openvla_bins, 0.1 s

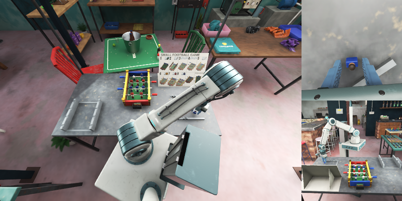R 361 87 885, 0 56 83, 82 48 -32, 39. Base. Head -67 56. Camera 811, 0 -56 -83

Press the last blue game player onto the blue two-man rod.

128 129 130 128 128 128 90 128 128 128 128 128
